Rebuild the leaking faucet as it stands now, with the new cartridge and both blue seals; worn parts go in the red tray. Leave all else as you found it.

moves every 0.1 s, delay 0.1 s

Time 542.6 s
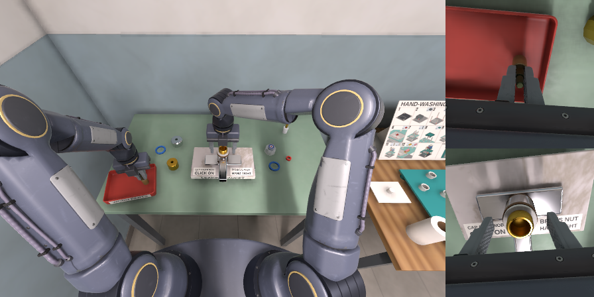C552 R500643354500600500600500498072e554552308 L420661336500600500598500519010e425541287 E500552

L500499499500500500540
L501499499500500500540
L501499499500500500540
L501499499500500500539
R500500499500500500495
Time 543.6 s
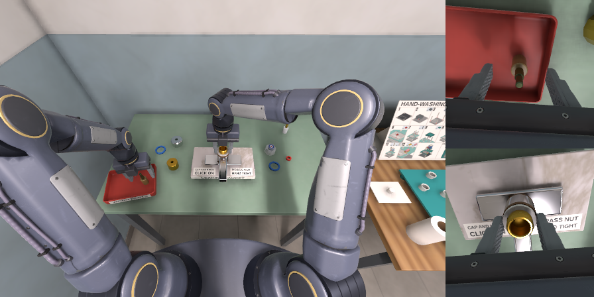C552 R500642354500600500600500498045e554551308 L420660336500600500598500519072e425540286 E500552

R500482499 L512473501501502501500
R501480499 L520467503500503500500
R507480499 L528467506500503500500
R515483499 L534470508500503500500
R530493498e522495491 L538475508500503500500
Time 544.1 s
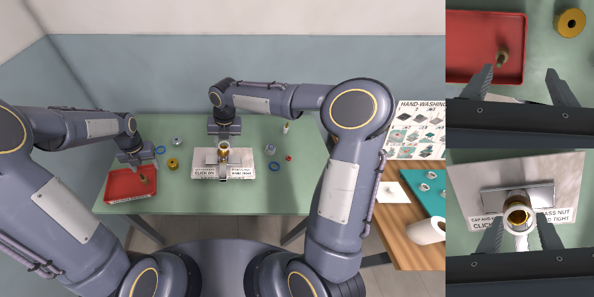C552 R502633355500600500600500498045e556549305 L430646338500600501599500515072e427536279 E500552

R543502498 L540478509500503500500
R550511498 L541482508
R552516497 L542484509500502500500
R552520497 L544487509
R549521498501499500500 L543489509500502499500
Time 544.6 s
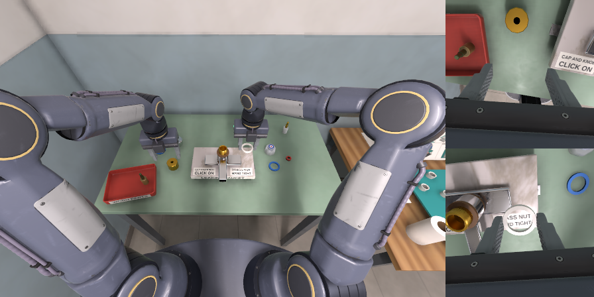C552 R525637354500600500600500498045e569546299 L451635343499600500599501510072e433535279 E500552

R549523498 L544491510500503499500
R548522497 L543492510
R548524497 L544494509500502500500
R549525498e521510498 L544496509500503500500
R548525498 L544499510500503500500
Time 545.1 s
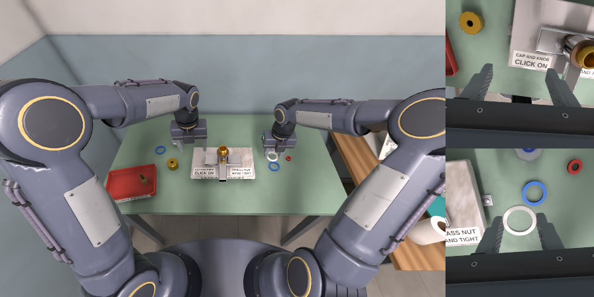C552 R552650353500600500600500499045e580548294 L475631349500600500600500506072e443536286 E500552

R547526497 L544502510500503500500
R546527498 L542507509501503499500
R544527498 L536512507501503499500
R536523498 L525516505500503500500
R528520498500499499500 L515519503500503500500
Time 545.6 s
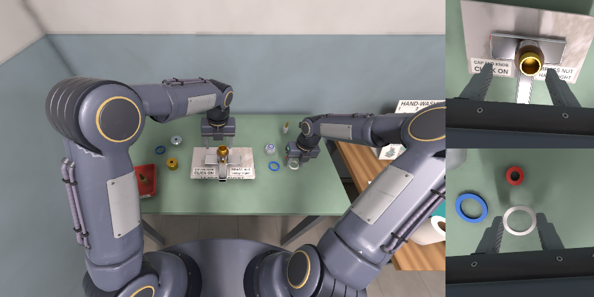C552 R577665352500600500600500499045e590554294 L497635354500600500600500501072e456541294 E500552

R515515499 L506520501
R504510499500500500500 L500519500
R499504499 L498511499
L498503499
R499500499
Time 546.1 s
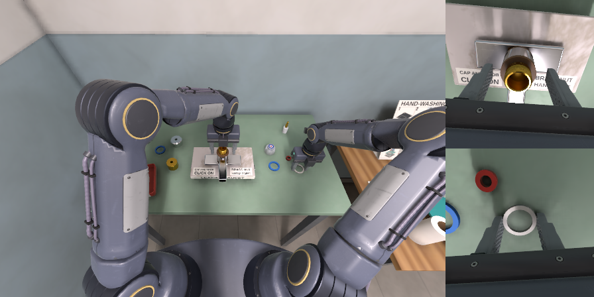C552 R582671352500600500600500500045e593558296 L500644355500600500600500499072e461545299 E500552

hold
hold
hold
L498499499
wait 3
R499500499500500500527 L499500499500500500460
L499500499500500500460
L499499499500500500460
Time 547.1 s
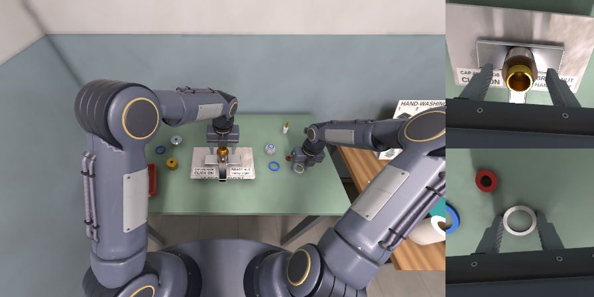C552 R582671352500600500600500500045e593558297 L499644355500600500600500498071e461545299 E500552

L499499499500500500460
L499499499500500499460
L499499499500500499490
L499499499500500500490
L499499499500500500490
R499496499 L499496499
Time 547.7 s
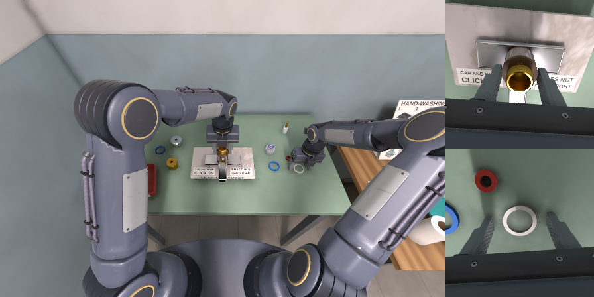C552 R582672352500600500600500500072e593558297 L499644355500600500600500498048e460545299 E500552

R499490499 L499490499
R497484499 L499484499
R493479499 L499479499
R486477499 L499476499
R479475500 L500476499
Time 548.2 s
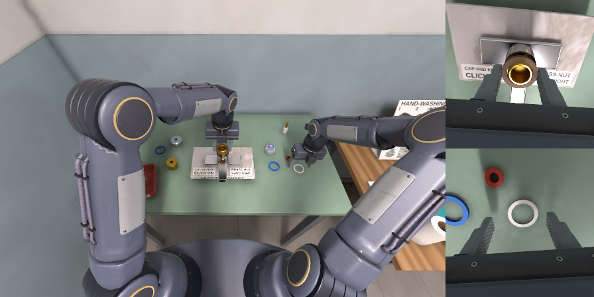C552 R581664352500600500600500500072e592555294 L499638354500600500600500498048e459544297 E500552

R474475500 L495478499501499500500
R471476500500501500500 L486487497500498500500
R469477500e491493498 L473491495500497500500
R469479500 L459493493500497500500
R468480500 L451495491500497500500
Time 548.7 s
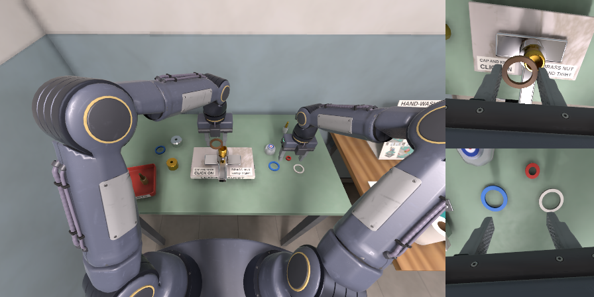C552 R565651352500600500600500499072e586548291 L489629353500600500600500502048e451539291 E500552

R467481500 L447499491500497500500
R467482501 L446503491500497501500
R468483500 L449504491499498501500
R466484500 L448506491500498500500
R466485500 L448507491500498500500
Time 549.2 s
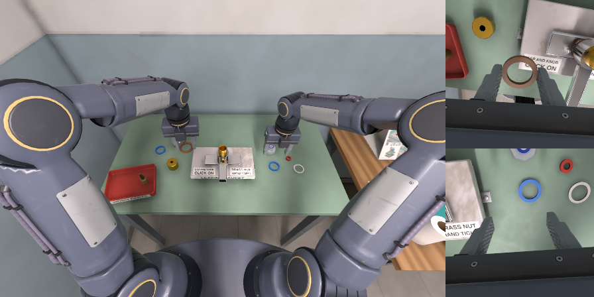C552 R547642353500600500600500499072e579546292 L460631349500600500600500507048e437536283 E500552

R466486500 L449508491500498500500
R466486501 L449510492500498500500
R466488501500501500500 L451511492500498500500
R465490500 L451513491500497501500
R464491500 L451515491
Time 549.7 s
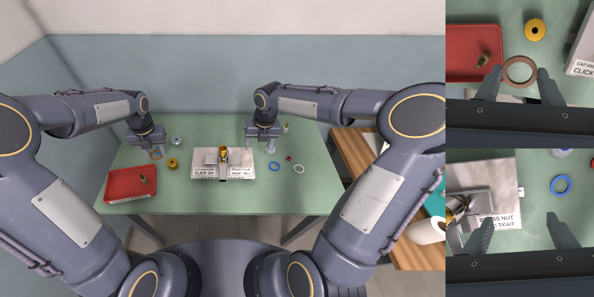C552 R528635354500600500600500498072e571545296 L433637345500600500599500511048e428536278 E500552

R464492500e485505513 L452517492500498500500
R464494500 L452520492500497500500
R465496500 L454523492
R466498500 L459526493500498501500
R466501500 L463532494500497501500
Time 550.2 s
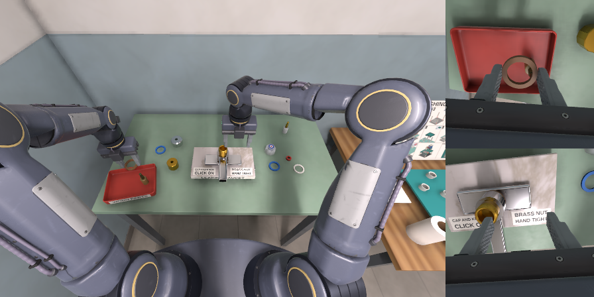C552 R509632354500600500600500498072e562548302 L408649341500600500599500515048e422540282 E500552

R472503501 L473533495500497500500e493513521
R482503500 L486527497501497500500
R491502499 L496517498
R498500499 L500506498
hold
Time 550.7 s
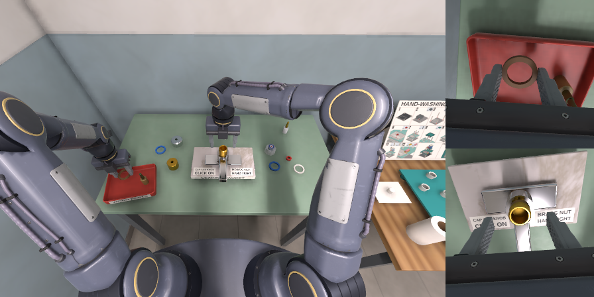C552 R500634355500600500600500498072e556550305 L400661339500600500598500519048e419544289 E500552

hold
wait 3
L502498500
hold
hold
L501499499
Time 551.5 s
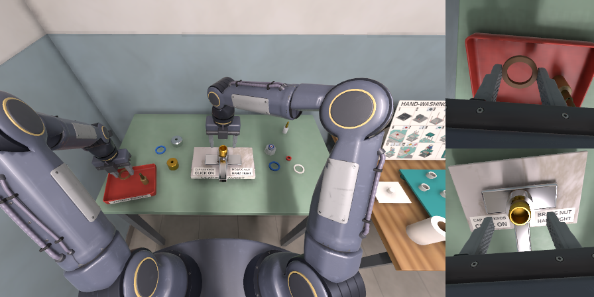C552 R500634355500600500600500498072e556550306 L401661340500600500598500519048e419544290 E500552

hold
R501501499 L501501499
R501509499 L501509499
R501520499 L501519498
R501529499 L501521499
R501533499 L501515499
R501528499 L501507499500500500500
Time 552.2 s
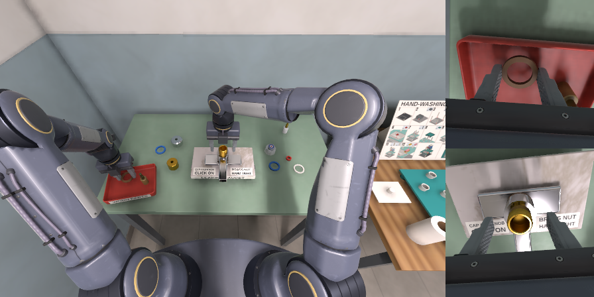C552 R500642355500600500600500498072e555552308 L401668340500600500598500519048e418548294 E500552

R501519499 L501502499
R501510499
R500503499
hold
hold
